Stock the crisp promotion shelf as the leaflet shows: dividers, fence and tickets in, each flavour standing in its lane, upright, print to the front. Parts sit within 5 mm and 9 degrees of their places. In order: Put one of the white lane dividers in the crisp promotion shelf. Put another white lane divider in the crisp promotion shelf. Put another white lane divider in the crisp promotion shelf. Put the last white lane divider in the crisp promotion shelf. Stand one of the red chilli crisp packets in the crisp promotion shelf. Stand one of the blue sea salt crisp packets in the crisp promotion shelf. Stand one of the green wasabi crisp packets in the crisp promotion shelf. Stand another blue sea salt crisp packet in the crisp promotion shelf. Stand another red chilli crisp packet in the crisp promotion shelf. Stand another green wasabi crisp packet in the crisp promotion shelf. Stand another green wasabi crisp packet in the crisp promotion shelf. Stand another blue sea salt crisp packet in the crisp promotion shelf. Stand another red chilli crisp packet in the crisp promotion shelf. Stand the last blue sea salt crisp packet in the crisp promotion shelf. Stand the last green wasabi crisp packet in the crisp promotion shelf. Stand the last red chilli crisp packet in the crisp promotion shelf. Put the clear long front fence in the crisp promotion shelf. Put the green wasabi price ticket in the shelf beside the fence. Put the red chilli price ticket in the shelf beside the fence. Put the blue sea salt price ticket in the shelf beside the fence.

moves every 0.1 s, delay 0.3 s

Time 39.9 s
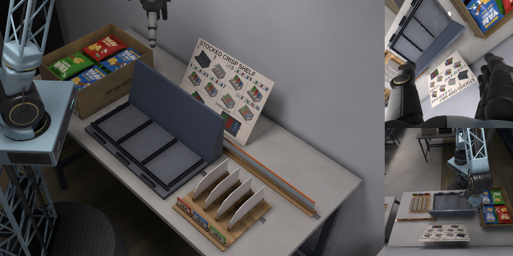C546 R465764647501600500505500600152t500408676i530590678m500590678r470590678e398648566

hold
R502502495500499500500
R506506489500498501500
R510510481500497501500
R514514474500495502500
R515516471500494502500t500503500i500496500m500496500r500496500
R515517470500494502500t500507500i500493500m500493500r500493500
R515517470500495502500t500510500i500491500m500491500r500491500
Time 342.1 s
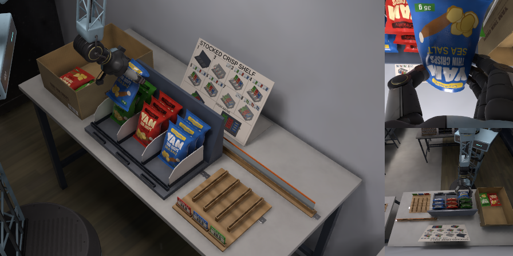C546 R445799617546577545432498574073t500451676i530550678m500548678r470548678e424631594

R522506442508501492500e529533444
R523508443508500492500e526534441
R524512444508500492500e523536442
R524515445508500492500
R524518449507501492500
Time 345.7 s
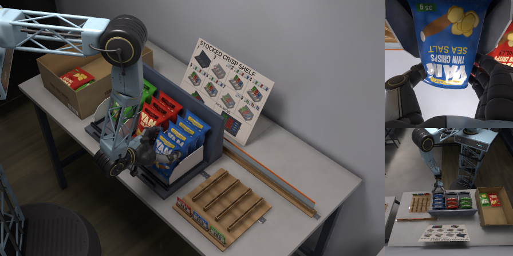C546 R477834557566541564432496573095t500440676i530559678m500559678r470558678e453694528

R500498499t500498500i500503500m500503500r500503500
R500497498t500499500i500501500m500501500r500502500
R500496498t500496500i500504500m500504500r500504500
R500495499t500499500i500501500m500501500r500501500
R500495499t500496500i500504500m500504500r500504500
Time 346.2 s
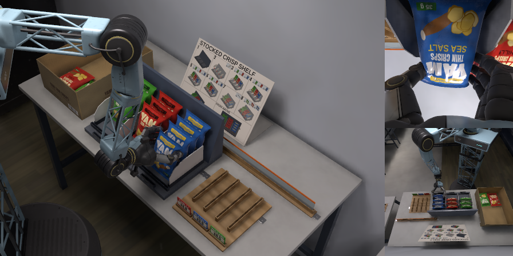C546 R478834557565541564431496572101t500437676i530561678m500561678r470561678e453694528

R499496499t500499500i500501500m500501500r500501500
R499497500t500496500i500504500m500504500r500504500
R498499500t500499500i500501500m500501500r500501500
R498499500t500496500i500504500m500504500r500504500
Rt500493500i500507500m500506500r500506500
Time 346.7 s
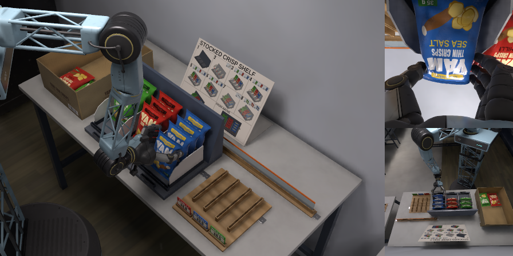C546 R477832556565541564431496572107t500434676i530564678m500564678r470564678e453692527

Rt500490500i500510500m500509500r500509500
Rt500490500i500509500m500509500r500508500
hold
hold
Rt500499500
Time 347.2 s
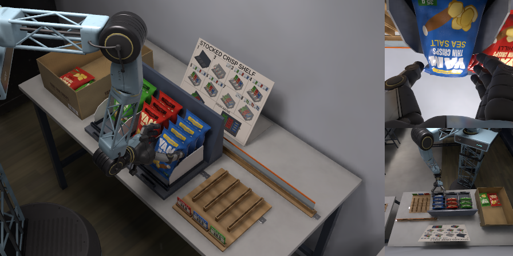C546 R477831556565541564431496572123t500426676i530573679m500572678r470573679e453691527

hold
hold
hold
hold
hold
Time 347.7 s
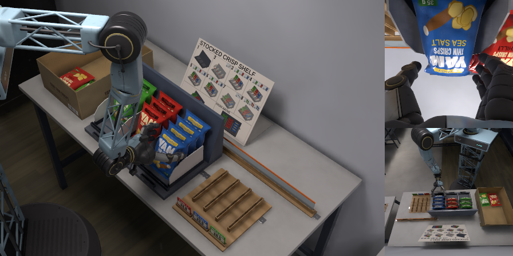C546 R477831556565541564431496572132t500421676i530576679m500576678r470576679e453692527

hold
hold
hold
hold
hold
